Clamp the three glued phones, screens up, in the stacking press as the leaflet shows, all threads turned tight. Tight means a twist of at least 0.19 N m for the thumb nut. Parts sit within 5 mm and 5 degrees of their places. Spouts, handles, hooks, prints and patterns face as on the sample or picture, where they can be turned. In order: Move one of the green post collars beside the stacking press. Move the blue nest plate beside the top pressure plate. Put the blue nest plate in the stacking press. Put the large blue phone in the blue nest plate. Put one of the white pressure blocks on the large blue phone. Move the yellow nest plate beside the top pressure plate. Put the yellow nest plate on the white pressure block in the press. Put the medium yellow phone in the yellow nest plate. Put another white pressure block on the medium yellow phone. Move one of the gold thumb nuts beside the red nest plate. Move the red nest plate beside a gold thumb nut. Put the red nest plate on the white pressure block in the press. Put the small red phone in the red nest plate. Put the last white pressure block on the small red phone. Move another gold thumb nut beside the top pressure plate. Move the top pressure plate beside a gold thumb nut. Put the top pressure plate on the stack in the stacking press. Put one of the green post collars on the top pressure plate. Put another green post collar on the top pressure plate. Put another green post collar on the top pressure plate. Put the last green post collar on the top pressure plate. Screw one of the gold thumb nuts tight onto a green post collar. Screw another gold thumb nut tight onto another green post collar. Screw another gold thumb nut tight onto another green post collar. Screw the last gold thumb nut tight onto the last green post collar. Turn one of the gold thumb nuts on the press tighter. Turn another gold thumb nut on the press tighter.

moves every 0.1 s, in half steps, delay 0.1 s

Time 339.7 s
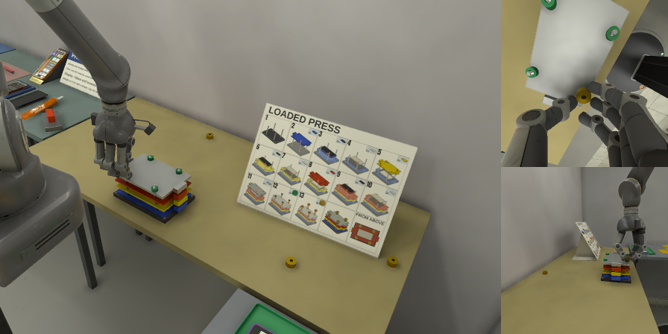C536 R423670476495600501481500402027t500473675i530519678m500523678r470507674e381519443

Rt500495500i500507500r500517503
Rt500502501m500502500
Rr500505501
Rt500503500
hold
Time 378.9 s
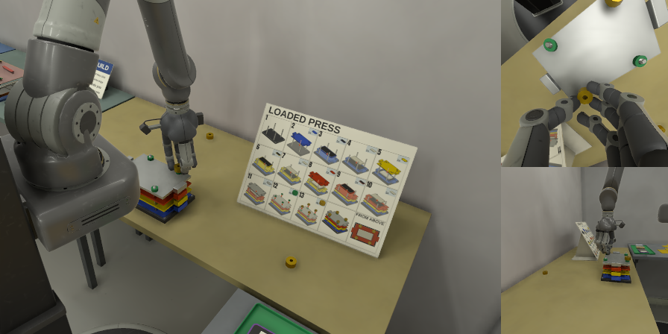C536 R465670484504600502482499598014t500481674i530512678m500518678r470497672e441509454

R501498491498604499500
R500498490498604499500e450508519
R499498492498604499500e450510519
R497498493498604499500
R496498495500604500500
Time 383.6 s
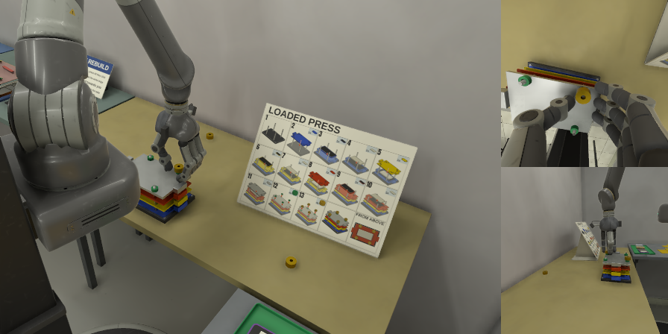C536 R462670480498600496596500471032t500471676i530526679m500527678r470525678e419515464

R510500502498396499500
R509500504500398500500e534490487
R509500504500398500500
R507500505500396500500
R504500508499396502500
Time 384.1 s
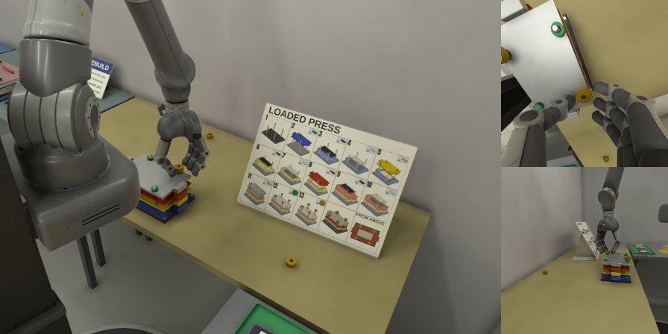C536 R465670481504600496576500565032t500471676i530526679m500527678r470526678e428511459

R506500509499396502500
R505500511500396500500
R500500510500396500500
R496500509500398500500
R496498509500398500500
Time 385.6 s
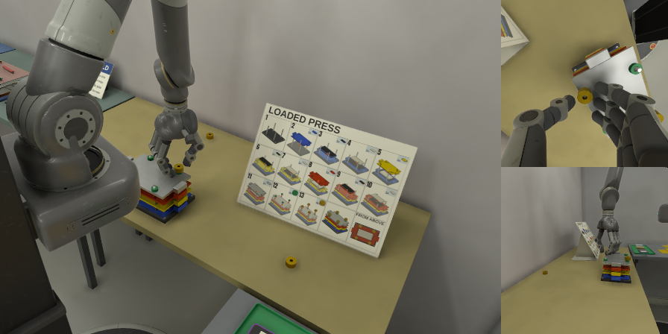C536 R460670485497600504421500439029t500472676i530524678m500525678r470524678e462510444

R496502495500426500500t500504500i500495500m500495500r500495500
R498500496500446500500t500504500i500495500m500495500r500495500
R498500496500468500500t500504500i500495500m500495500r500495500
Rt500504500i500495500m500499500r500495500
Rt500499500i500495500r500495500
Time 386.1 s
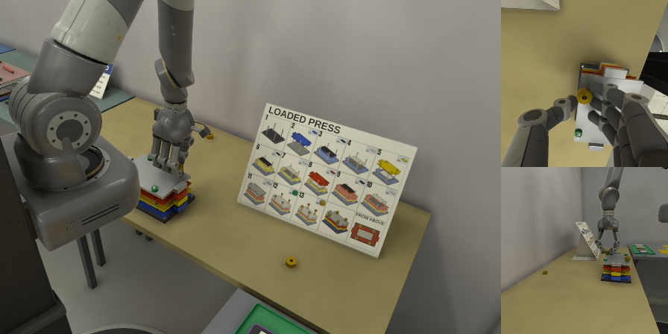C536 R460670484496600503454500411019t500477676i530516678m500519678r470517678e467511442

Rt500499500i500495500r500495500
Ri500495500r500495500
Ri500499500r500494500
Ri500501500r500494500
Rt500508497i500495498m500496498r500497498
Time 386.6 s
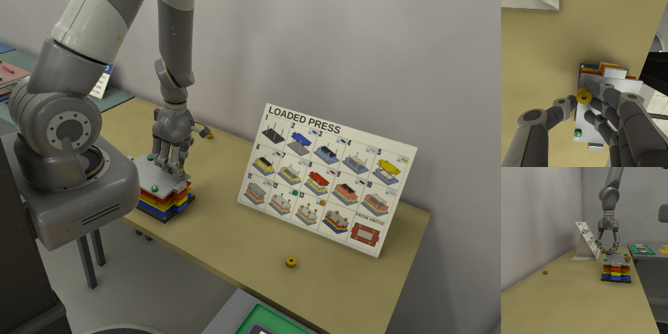C536 R460670484496600503454500411021t500476676i530513679m500520678r470510678e467511442

R502500501500506500500t500516494i500490496m500491497r500495496
R500500503500522500500t500521492i500487495m500488496r500493496
R502500504500540500500t500520492i500487495m500488496r500493497
R505498503500562500500t500522490i500486494m500486495r500494497
R505498503500580500500t500522490i500485494m500485495r500496498
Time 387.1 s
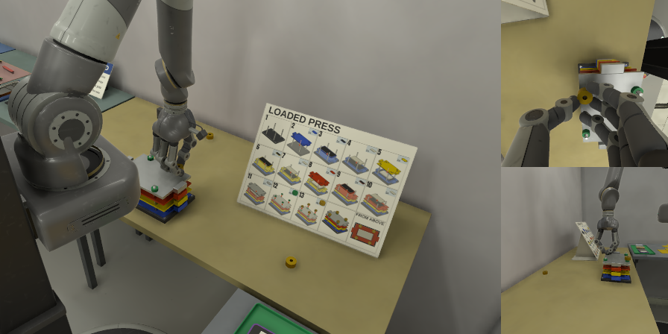C536 R460670485496600504430500429014t500480675i530511678m500518678r470500673e464510444

R507500505500592500500t500524488i500484493m500484494r500497498
R508498503500600500500
R509498501500602500500
R510498500500602500500t500523489
R510498500501602498500
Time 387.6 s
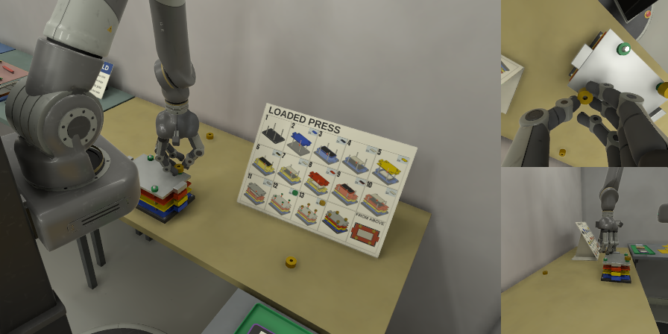C536 R463670486500600505401499514014t500481674i530511678m500518678r470497672e455509448

R509498497501602498500e449496521
R508498496501600498500
R508498496500600500500
R507498493498600499500
R506498492498602499500
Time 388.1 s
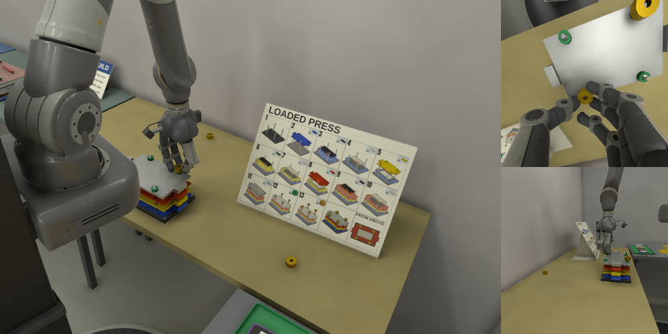C536 R465670484504600502456500590014t500481674i530511678m500518678r470497672e444509453

R505498493500602497500
R503498492501600498500
R501498491500600500500
R501498491498602499500
R500498493498602499500
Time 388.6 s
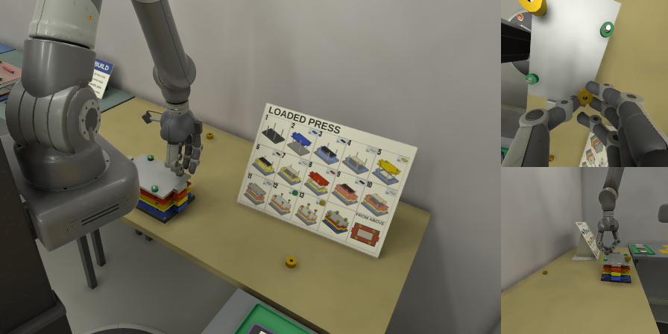C536 R465671482504600498549500587013t500481674i530511678m500518678r470497672e434510457

R497498493500600500500e456512518
R497498493500600500500
R496498495498600499500
R495498497498602499500
R497498498500600500500
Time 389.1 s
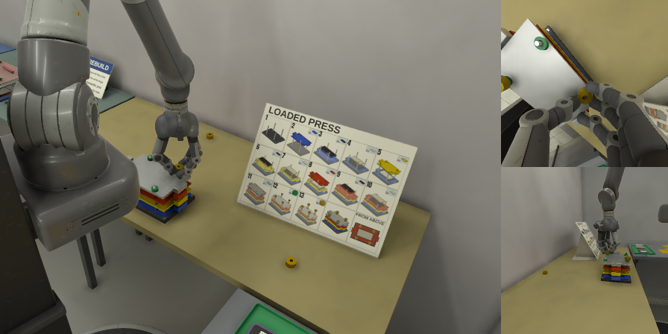C536 R462671480501600495600500509013t500481674i530510678m500518678r470497672e423513462

R496498499500592500500
R497498500500582500500
R500498500500564500500
R501498498499542502500
R504498498499520502500
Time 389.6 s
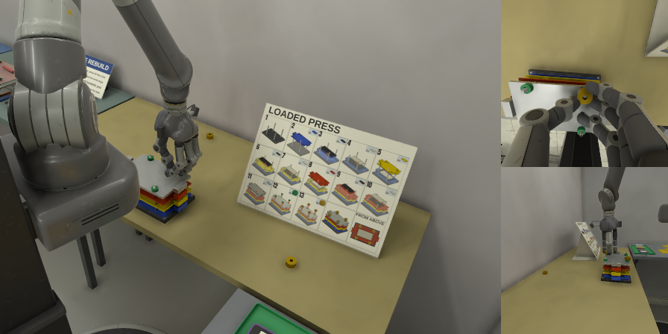C536 R460671481497600496583500444013t500481674i530510678m500518678r470497672e416516465

R504498498500506500500
hold
hold
R504498498499514502500
R503498500499530502500
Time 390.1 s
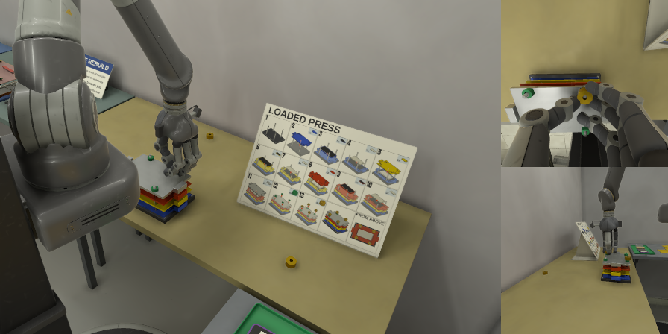C536 R460671481497600496579500438013t500481674i530510678m500518678r470497672e415517465

R500498500500548500500
R500498500500560500500
R499498502500566500500e470516511
R500498503500566500500
R502498501500554500500
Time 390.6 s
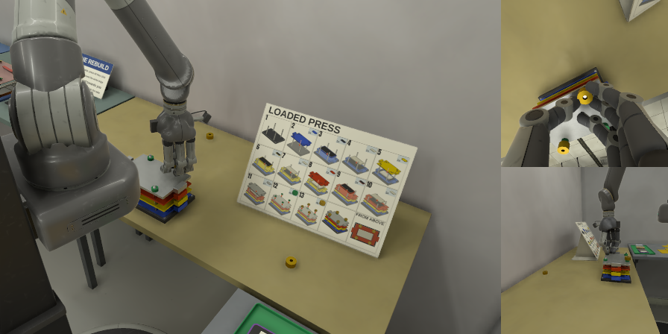C536 R459671482496600498535500406013t500481674i530510678m500518678r470497672e408520468

R502498501500540500500
R501498498500520500500
R502498497
hold
hold
R502498497502514501500m500483493
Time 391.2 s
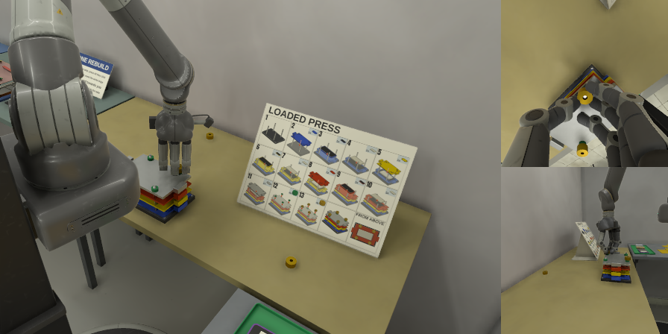C536 R459671483496600499517500401013t500481674i530510678m500518678r470497672e406522468

R501498498502532501500
R502498501499548502500
R500498503499562502500
R502498504500568500500
R502498504500566500500
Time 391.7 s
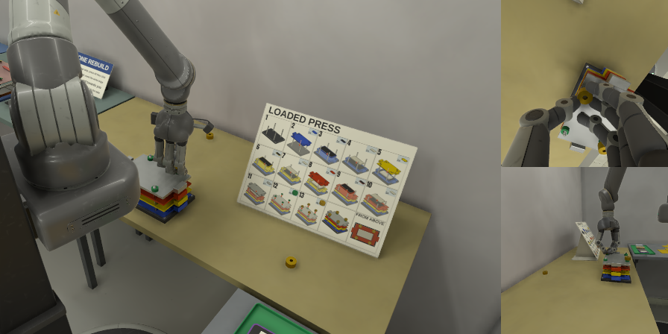C536 R459671484495600501470500405013t500481674i530510678m500518678r470497672e401525470

R503498502500554500500e474520506
R502498501500538500500
R501498498500520500500t500520491i500485493m500484494r500501501
hold
Rt500522490i500484493m500483493r500499500
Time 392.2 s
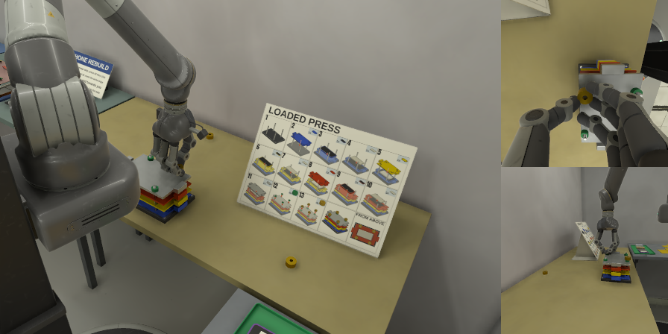C536 R460671485496600502442499418014t500481674i530510678m500518678r470498672e397529471

R500498497503500500500
hold
R500498497500500500500
hold
hold
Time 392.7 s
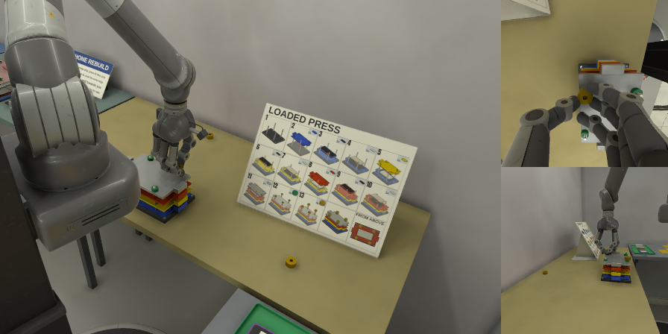C536 R460671485496600503442500418013t500481675i530510678m500518678r470497672e397529471

Rt500517493i500488495m500487495
Rt500506498i500496499m500496499
Rt500499500i500501500m500501500r500501500
Rt500498500i500502500m500502500r500503500
Rt500497500i500503500m500503500r500504501
Rt500497500i500505500m500504500r500505501
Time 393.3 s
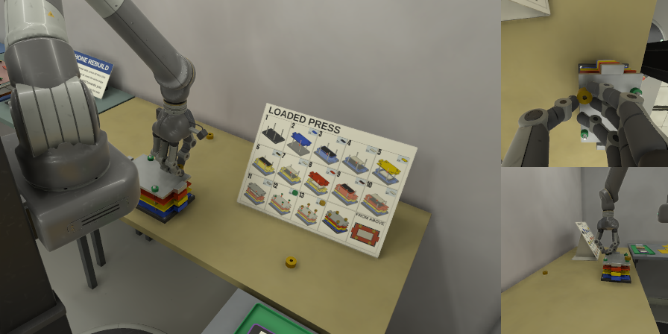C536 R460671485496600503442500418018t500478675i530512678m500520678r470498672e397529471

Rt500491500i500514500m500509500r500520504
Rt500489500i500517499m500505500r500521504
Rt500493500i500511500r500520504
Rt500499500i500504500
Rt500503500r500506501
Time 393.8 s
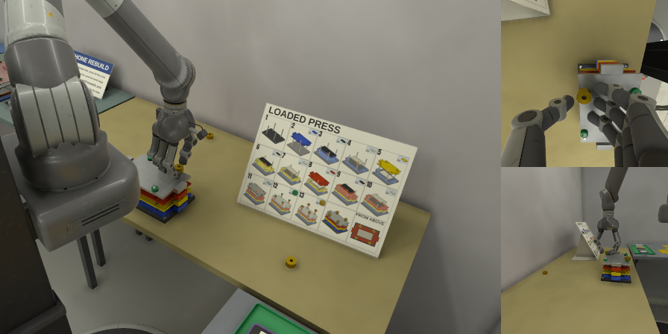C536 R460671485496600503442500418035t500468675i530527678m500526678r470522677e397528471

Rr500503501
R500500500500496500500
R501500498500482500500
R500500497500464500500r500501500
R499500494500444500500
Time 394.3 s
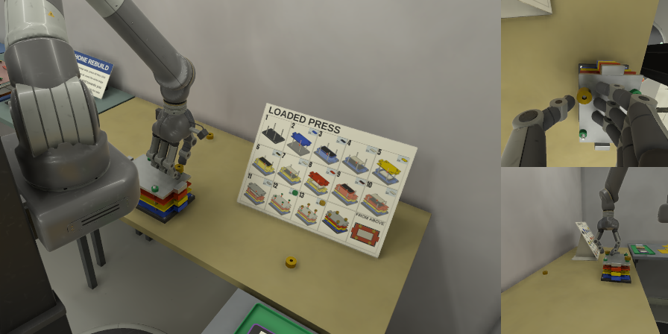C536 R460671484496600502450500413032t500471675i530527678m500526678r470526678e398527471

R499500492500426500500
R500498490500412500500
R500498490500406500500
R501500491500402500500
R504500491500402500500
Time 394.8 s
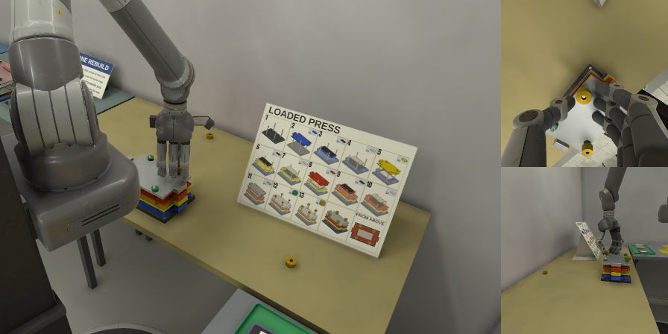C536 R459670482495600500517500401032t500471675i530527678m500526678r470526678e406521468

R506500492500400500500
R507500493498402499500
R509500494498402499500e530486489
R509500497500402500500e532486488
R511500498500402500500
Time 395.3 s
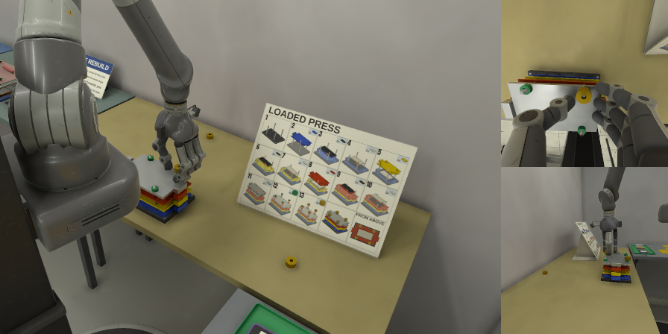C536 R461671480499600496594500465032t500471675i530527678m500526678r470526678e419515463

R512500501500402500500
R509500501499402502500
R509498504500404500500t500503500i500497500m500496500r500497500
R508500506500410500500t500504500i500496500m500495500r500496500
R507500505500418500500m500495500r500496500
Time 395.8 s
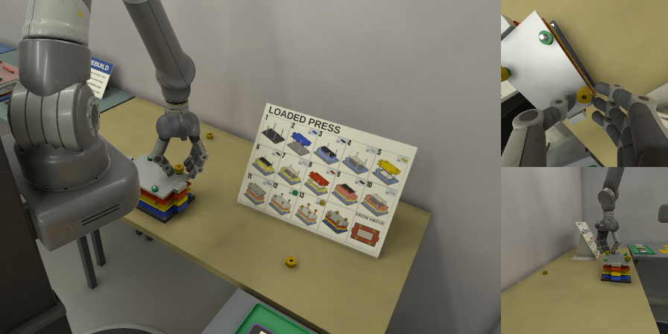C536 R464671481503600496584500554029t500472675i530526678m500525678r470525678e429511459

R504500505500436500500t500504500i500496500m500495500r500496500
R502500504500456500500t500504500i500496500m500495500r500496500
R502500501500476500500i500496500m500495500r500496500
Rt500504500i500496500m500495500r500496500
Ri500496500m500495500r500496500
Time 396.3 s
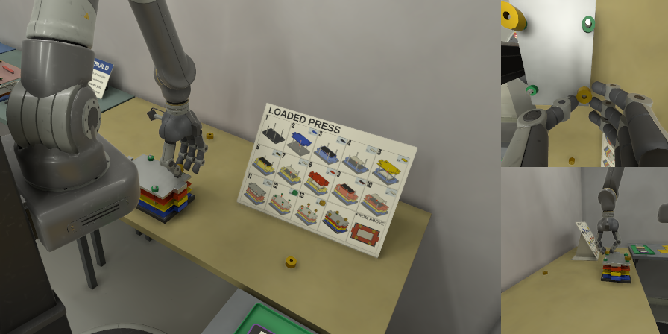C536 R465671482504600498552500586017t500477675i530520678m500518678r470519678e434510458

Rt500499501i500496501m500500499r500496501
Ri500496500m500500499r500496500
Ri500495500r500495500
R498500499t500499500i500499500r500494500
Rr500495500
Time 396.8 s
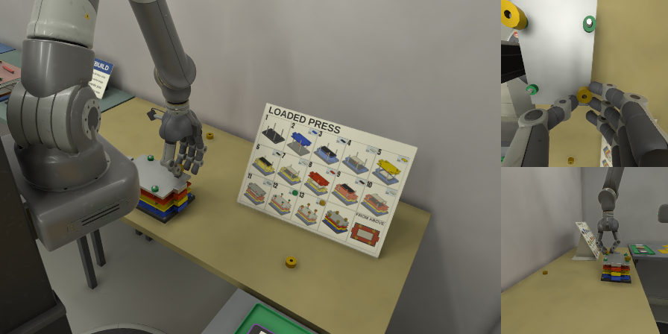C536 R465671482504600498552500585017t500477676i530516678m500518678r470513678e433510458

Rr500495500
Rt500511496i500493497m500495498r500496497
Rt500522491i500487495m500489496r500492495
Rt500529486i500483493m500485494r500488493
Rt500523490i500485495m500486495r500493497
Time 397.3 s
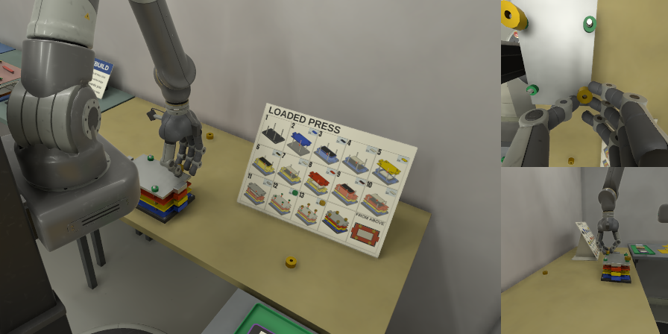C536 R465671481504600497552500585012t500481675i530515678m500517678r470503675e433510458

R499498502t500524488i500483493m500484494r500495498
R499498502500510500500
R497498500500526500500
R497498498500548500500
R495498497500570500500
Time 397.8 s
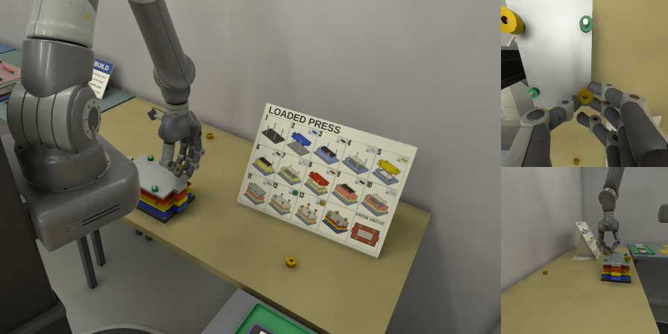C536 R465671481504600497564500577011t500483674i530514678m500517678r470497672e432511458

R495498497500582500500e460510516
R494498498500588500500
R494498498500578500500
R496498499499560502500
R500498500499538502500
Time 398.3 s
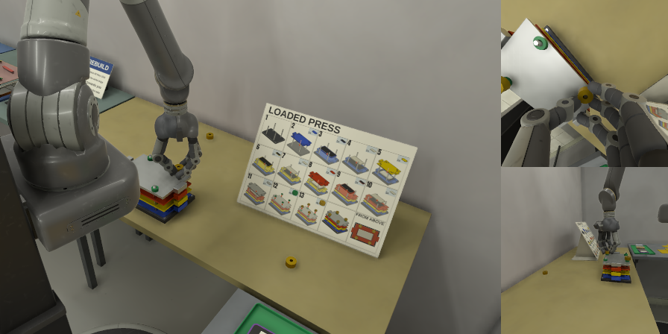C536 R462671480501600496599500515011t500483674i530514678m500517678r470497672e423513462

R502498501500518500500
hold
hold
R502498501500516500500
R500498500500532500500
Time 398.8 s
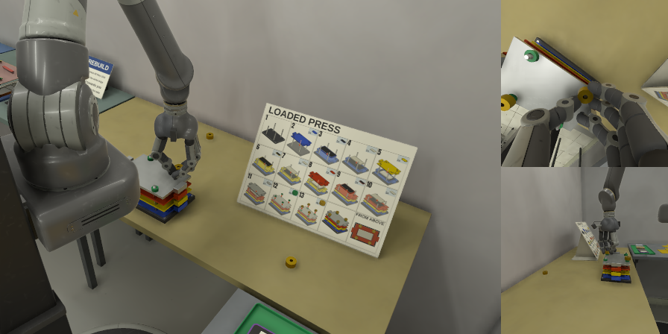C536 R462671480500600495600500502011t500482674i530514678m500517678r470497672e421514462

R500498500500540500500
R500498500500538500500
R502498501500524500500
R503498500
Rt500523489m500483493
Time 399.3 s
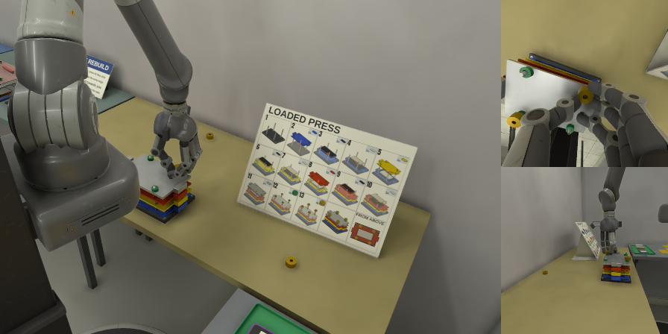C536 R461671480499600495597500474011t500483674i530514678m500517678r470497672e419515463

hold
R503498500499502502500
R503498500499514502500
R500498500500530500500
R499498502500550500500
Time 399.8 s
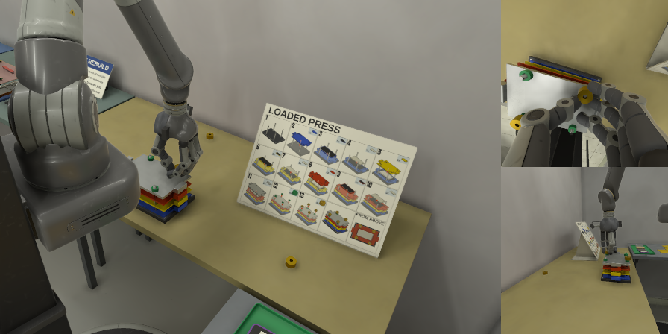C536 R461671480498600495593500464011t500482674i530514678m500517678r470497672e417516464

R499498502500564500500
R498498503500568500500
R498498503500566500500
R499498502502556501500
R500498500502540501500
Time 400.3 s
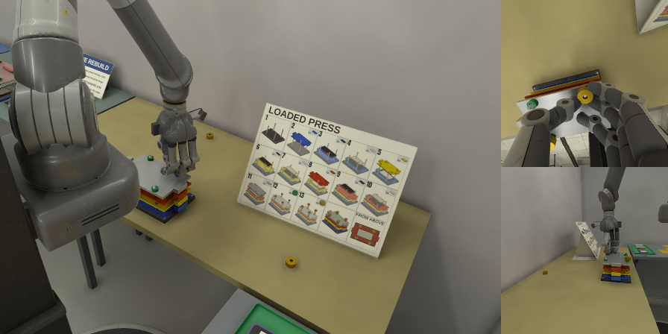C536 R459671481496600497558500419011t500482674i530514678m500517678r470497672e411519466

R501498498500522500500
hold
hold
R503498500500516500500e491506503
R502498501500532500500
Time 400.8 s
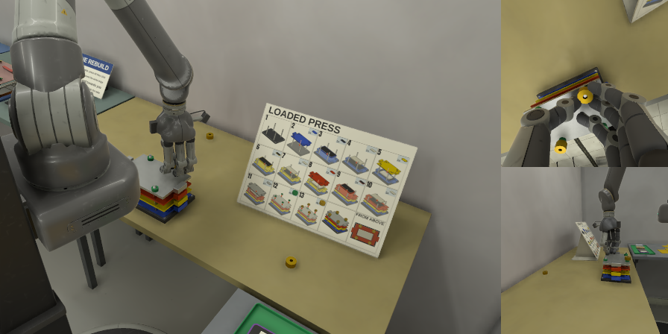C536 R459671482496600498546500411011t500482675i530514678m500517678r470497672e409520467

R500498503500548500500
R500498503502562501500
R500498503502570501500
R502498504500568500500
R502498504500556500500
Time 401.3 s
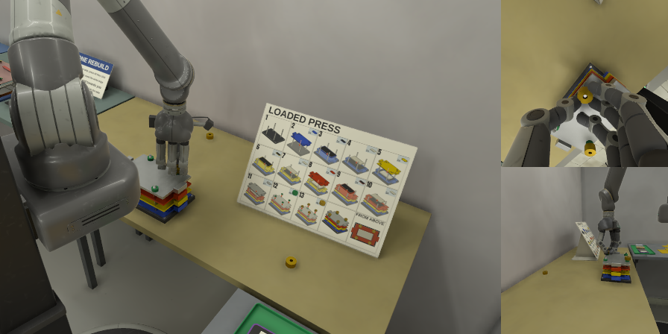C536 R459671484495600500492500400011t500482675i530514678m500517678r470497672e403524469

R502496501500540500500
R501496498500522500500
hold
hold
R501498498500514500500e491506503
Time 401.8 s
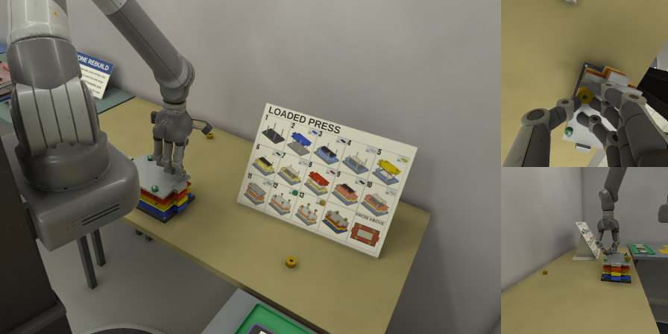C536 R459671484495600501474500403011t500482675i530514678m500517678r470497672e401525470

R503498500500532500500
R503496502500550500500
R503496502502562501500
R506498502503568500500
R506496502501568498500
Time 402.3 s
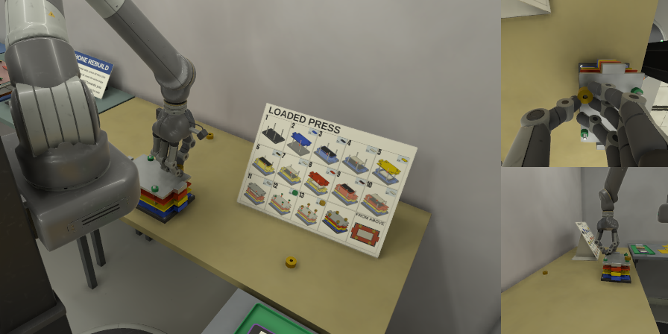C536 R460671486496600504433500426011t500482674i530514678m500517678r470497672e395530472

R504496501500556500500t500522489m500482492
R506496499500540500500
R505496496500522500500m500486494
hold
hold
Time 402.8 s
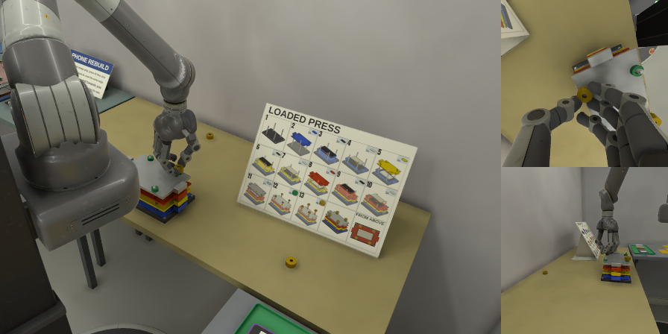C536 R460671486497600504414499449007t500483674i530514677m500514676r470497672e392533473

R503496495501510498500t500516493i500489496m500489496
R505496496501516498500t500506498i500496499m500496499
R505496496500520500500t500499500i500501500m500501500r500501500
R505498496500522500500t500498500i500502500m500502500r500502500
R505498496501520498500t500497500i500503500m500503500r500504501
